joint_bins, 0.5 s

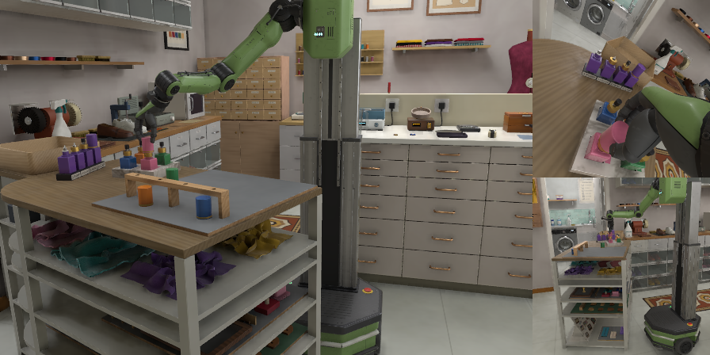R joints 22 40 66 -93 90, 446 -586 1021, 0 0 -100, -30 -95 0, 32, tips 15 23 124, 24 70 125, 6 70 125, -10 43 56. Torso joints 914. Base. Camera 1882 244 1260, -94 -26 -24, -26 97 -2

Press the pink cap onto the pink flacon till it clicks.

127 127 126 133 126 44 128 128 128 128 128 128 128 128 128 128 128 128 128 128 128 128
